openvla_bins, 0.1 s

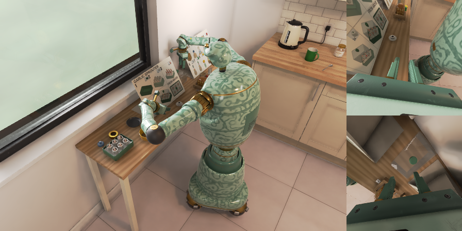R 69 -402 2022, 0 76 65, -39 -60 70, 50. L -43 -48 1612, 52 3 85, 77 42 -48, 26. Base. Camera 1983, 0 -75 -66

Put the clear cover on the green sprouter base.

121 126 133 128 128 128 116 128 128 128 128 128 128 60 128 128 128
